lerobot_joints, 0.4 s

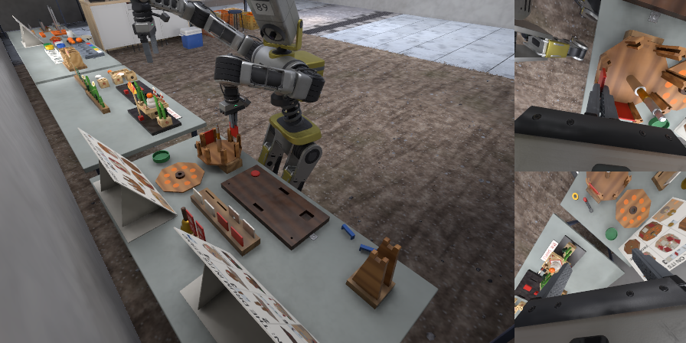R joints 127 26 -104 57 117 -110 52, 510 -210 472, 0 0 -100, 34 94 0, 110. L joints 108 -6 -111 114 98 -62 40, 241 -72 157, 0 -1 -100, 97 26 0, 4. Torso joints 436. Base. Camera 623 1008 800, -33 -70 -63, -90 43 -1
{"right_j1.pos": 127.2, "right_j2.pos": 25.9, "right_j3.pos": -104.3, "right_j4.pos": 56.9, "right_j5.pos": 117.0, "right_j6.pos": -110.2, "right_j7.pos": 51.7, "right_grip.pos": 100, "left_j1.pos": 108.5, "left_j2.pos": -6.2, "left_j3.pos": -110.6, "left_j4.pos": 114.4, "left_j5.pos": 98.2, "left_j6.pos": -61.9, "left_j7.pos": 40.2, "left_grip.pos": 4, "t1.pos": 436.1, "forward.pos": 0.0, "left.pos": 0.0, "turn_left.pos": 0.0}

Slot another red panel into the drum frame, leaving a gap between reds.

{"right_j1.pos": 127.1, "right_j2.pos": 25.9, "right_j3.pos": -104.3, "right_j4.pos": 56.9, "right_j5.pos": 117.0, "right_j6.pos": -110.2, "right_j7.pos": 51.7, "right_grip.pos": 100, "left_j1.pos": 105.3, "left_j2.pos": -8.6, "left_j3.pos": -115.9, "left_j4.pos": 112.9, "left_j5.pos": 93.5, "left_j6.pos": -58.0, "left_j7.pos": 42.0, "left_grip.pos": 0, "t1.pos": 436.5, "forward.pos": 0.0, "left.pos": 0.0, "turn_left.pos": 0.0}
